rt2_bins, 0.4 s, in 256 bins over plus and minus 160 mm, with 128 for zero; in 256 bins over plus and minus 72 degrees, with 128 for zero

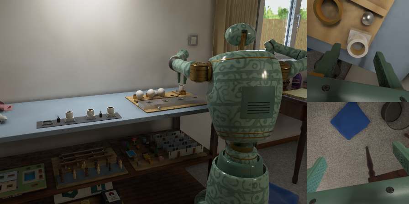R 455 -369 176, 0 0 -100, 99 17 -1, 110. L 687 199 87, -1 -1 -100, 88 48 -1, 56. Base. Camera -1317 689 522, 95 -13 -28, -13 -99 1

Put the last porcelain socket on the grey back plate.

0 128 128 128 128 128 128 0 128 127 125 128 128 128 125 128 128 128
